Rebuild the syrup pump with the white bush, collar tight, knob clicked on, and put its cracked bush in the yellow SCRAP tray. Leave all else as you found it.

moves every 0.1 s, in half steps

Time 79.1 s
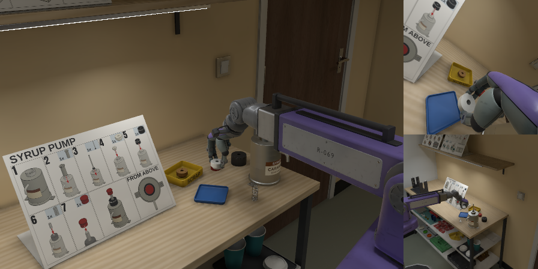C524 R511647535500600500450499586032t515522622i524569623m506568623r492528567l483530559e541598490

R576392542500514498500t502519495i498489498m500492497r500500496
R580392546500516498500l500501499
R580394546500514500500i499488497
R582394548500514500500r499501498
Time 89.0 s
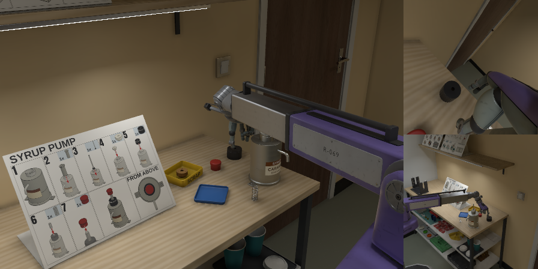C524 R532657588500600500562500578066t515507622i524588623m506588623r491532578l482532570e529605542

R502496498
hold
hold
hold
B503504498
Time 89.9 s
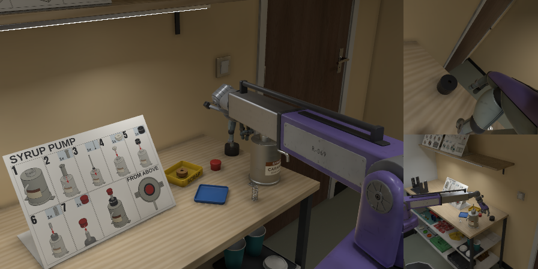C524 R531657591500600500566500575066t515507622i524588623m506588623r491532578l482532570e525605544

B520523479
B510511490
hold
hold
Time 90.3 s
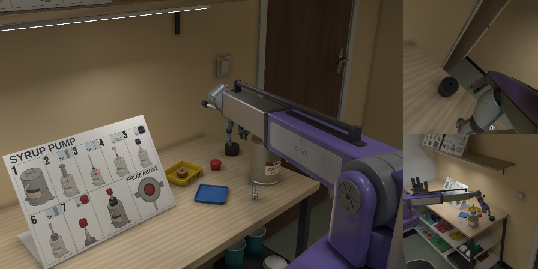C524 R531657592500600500569500573066t515507622i524588623m506588623r491532578l482532570e523605546

hold
hold
hold
hold
R500498502
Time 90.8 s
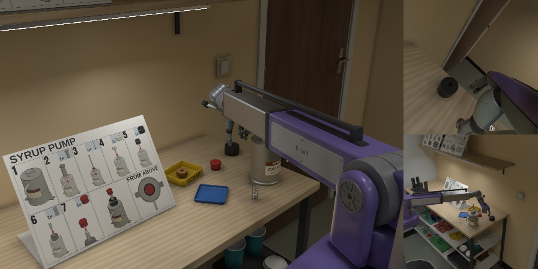C524 R531657593500600500569500573066t515507622i524588623m506588623r491532578l482532570e523605546

R498498518500494500500
R494498538500486500500
R490498558500480500500
R488498570500476500500
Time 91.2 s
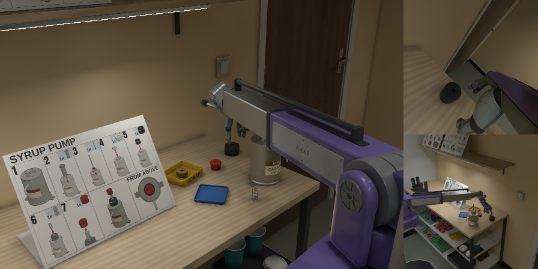C524 R529657599500600500563500578066t515507622i524588623m506588623r491532578l482532570e523605552

R488496564500478500500
R492496546502484502500
R496498522502492502500
hold
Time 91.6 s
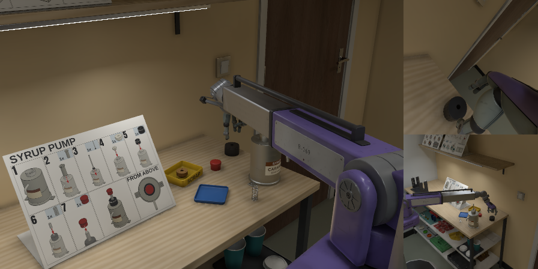C524 R527657609500600500553500584066t515507622i524588623m506588623r491532578l482532570e524605560

hold
hold
hold
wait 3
R502512498
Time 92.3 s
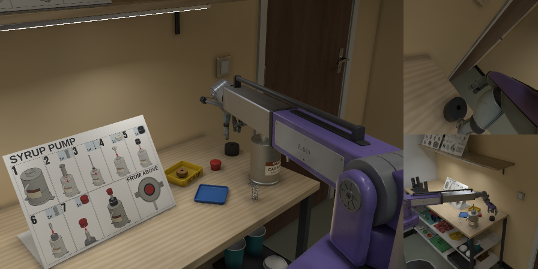C524 R527657610500600500553500585066t515507622i524588623m506588623r491532578l482532570e524605560

R504528498
R502542500
R502544500
R500544498
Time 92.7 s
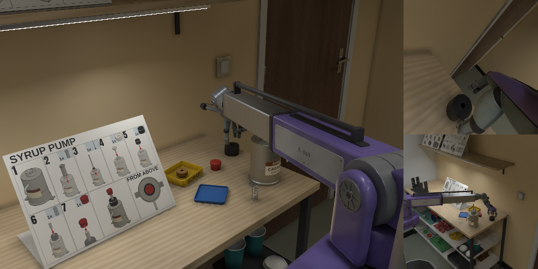C524 R527665610500600500553500585066t515507622i524588623m506588623r491532578l482532570e524612560

R502536498
R502526498
R502518498
R500510498
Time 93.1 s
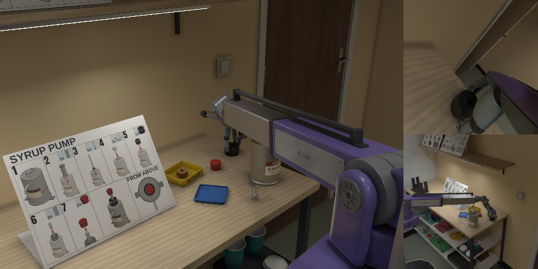C524 R528671610500600500553500585066t515507622i524588623m506588623r491532578l482532570e524617560

hold
hold
R502496498
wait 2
Rt500502500i500501500m500498500
Rt500505500i500497500m500495500
hold
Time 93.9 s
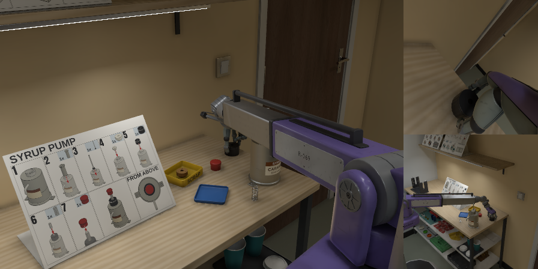C524 R527672610500600500553500585064t515508622i524588623m506586623r491532578l482532570e524618560

Rt500504500i500496500m500495500
Ri500496500m501495500
Ri500495500m501495500
Rm501500500
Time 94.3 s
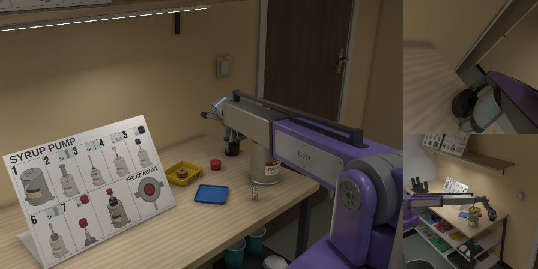C524 R527672610500600500553500585055t515511622i524582623m507581623r491532578l482532570e524618560

Rt500497500i500496500m500501500
Ri500496500
Rt500504500i500499500m499498500
Rt501513498i499497500m500494499r500499497l501500499
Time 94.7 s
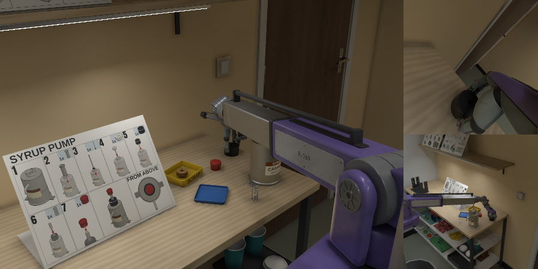C524 R527672610500600500553500585055t515510622i524580623m506581623r491532578l482532570e524618560

Rt501520497i499493500m500491499r500499496l501499496
R502494498t501519497i499490499m500491498
R502478498i499488499m500490498r500499496l502499496
R500458498500498500500r500499496l502500496
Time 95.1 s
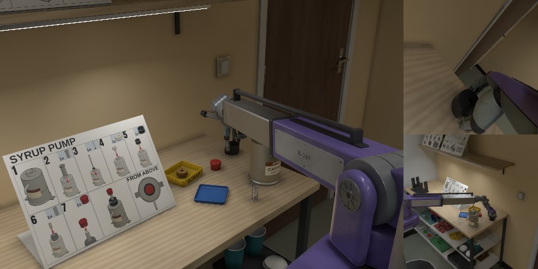C524 R528669610500600500553500585051t515513622i524579623m506579623r492530574l483531565e524617560

R502438498500490500500i499490499r500499496l501500496
R504422492500478500500r500499496l501499496
R510398480500462500500r500499496l500499496
R516384464500452500500r500499496
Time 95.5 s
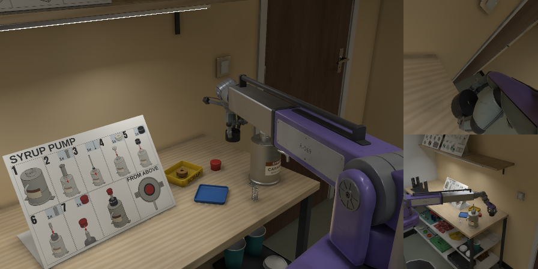C524 R529653607500600500537500593051t515513622i524579623m507579623r492529570l484530560e528604557

R526376448500446500500r500499496l500500498
R532378436500444500500r500500496l500501498
R536380428500444500500
R536380424500444502500r500500496
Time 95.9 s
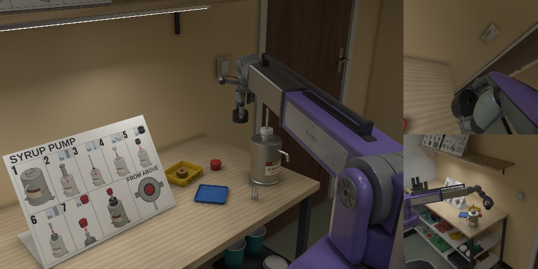C524 R535629595501600500500500600051t515513622i524579623m507579623r492529566l483531557e542583544

R538384420500446502500
R541388416498448500500
R545398408498444500500
R549410400498442502500
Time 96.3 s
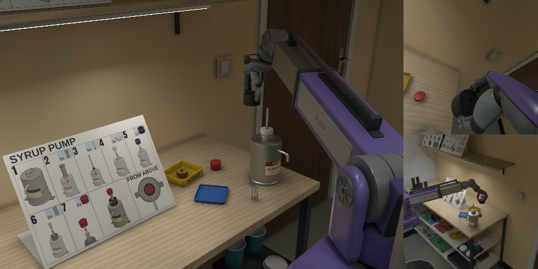C524 R543608578501600501463499593051t515513622i524579623m507579623r492528565l483531556e558565530

R551432398498442502500
R549452402498444500500
R538476424498456500500
R526490446496470500500
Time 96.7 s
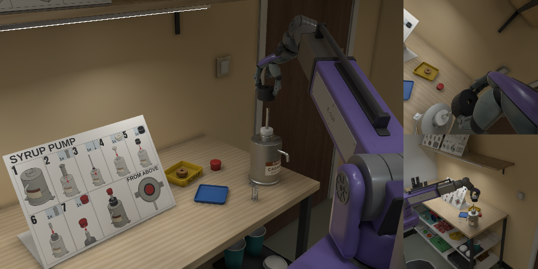C524 R551599561500600502434499575051t515513622i524579623m507579623r492528565l483531556e572557518

R514498472496484500500
hold
R500498498
hold
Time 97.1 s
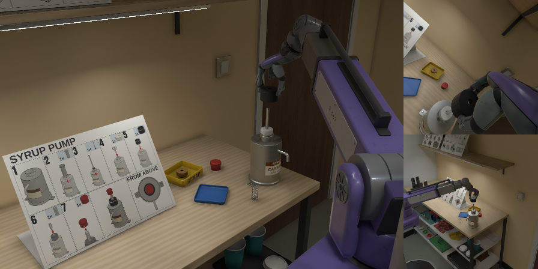C524 R552599559500600500431500572051t515513622i524579623m507579623r492528565l483531556e575557517

hold
hold
hold
R500500500
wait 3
R500520498
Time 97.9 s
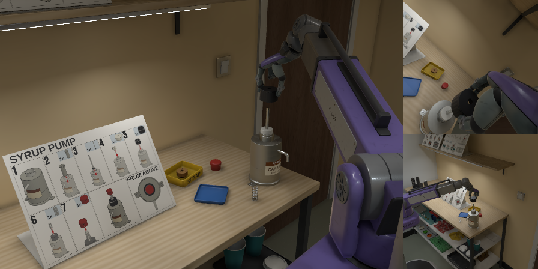C524 R552599559500600500431500572051t515513622i524579623m507579623r492528565l483531556e575557517

R500540500
R500554502
R498554502
R498546500
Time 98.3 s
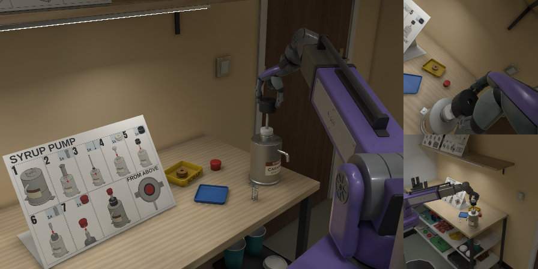C524 R552610559500600500431500572051t515513622i524579623m507579623r492528565l483531556e575564517

R500536498
R502526498
R502520498
hold
